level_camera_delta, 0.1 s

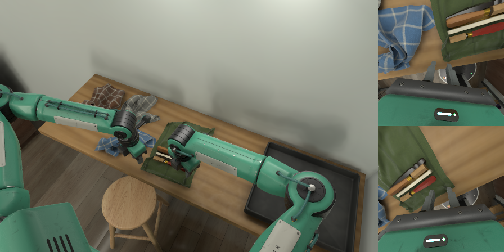R -15 862 437, 1 100 1, 70 0 -71, 32. L -194 862 489, 5 100 -1, 69 -4 -72, 28. Base. Camera 927, 0 80 60, 100 0 0

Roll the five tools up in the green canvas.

R503506492499484500497 L509507496501483502500 B500500500
